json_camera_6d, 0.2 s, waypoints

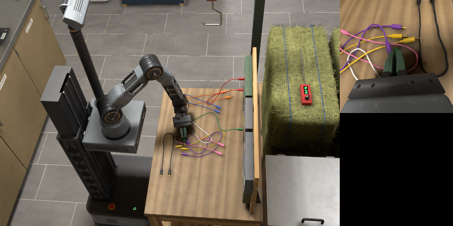R 74 121 2158, 11 99 -11, -99 12 3, 5. Base. Camera 1812, -10 -60 -79
{"arm": {"position": [0.074, 0.121, 2.158], "rotation": [-0.045, -0.108, -0.993, -0.992, 0.119, 0.032], "gripper": 0.005}, "base": [0.000, 0.000, 0.000]}

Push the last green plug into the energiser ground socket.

{"arm": {"position": [0.074, 0.122, 2.159], "rotation": [-0.042, -0.106, -0.993, -0.993, 0.115, 0.030], "gripper": 0.000}, "base": [0.000, 0.000, 0.000]}
